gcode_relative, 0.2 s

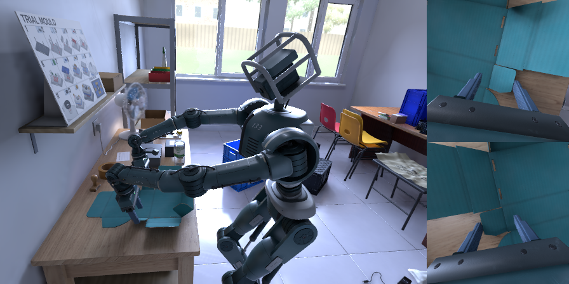R 565 -179 45, -28 14 -95, 1 99 15, 68. L 565 75 46, -26 -14 -95, -2 99 -14, 67. Base. Camera 370 893 703, -10 -92 -38, -99 9 6

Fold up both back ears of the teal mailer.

T1 G91 G1 X-0.4 Y10.6 Z14.1 A1.4 B0.0 C0.5 S53.4
T2 G91 G1 X-0.4 Y-10.9 Z14.3 A-1.1 B0.0 C-0.3 S52.0
